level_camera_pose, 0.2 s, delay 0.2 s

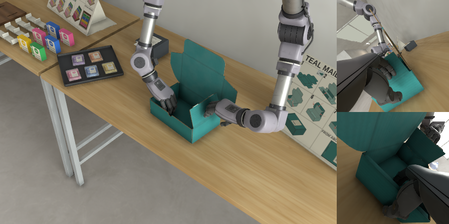R -12 1078 1225, -1 100 1, 82 1 -57, 52, tips 15 13 124, 23 80 126, 5 80 125, -14 81 122, -35 81 109. L 186 1003 1082, -34 87 36, 59 50 -63, 41, tips 15 -18 125, 23 -75 126, 5 -73 125, -13 -75 122, -34 -76 109. Base. Camera 1915, 0 67 74, 100 0 0
R497769556499600501582501443052t500500500i500500500m500500500r500500500l500500500 L547751520466587536559550437041t500500500i500500500m500500500r500500500l500500500 B500500500

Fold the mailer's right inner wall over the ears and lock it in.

R497771556498600502582503443053t499501500i500502500m500503502 L540753527469590532561545435043i500498500m500497500
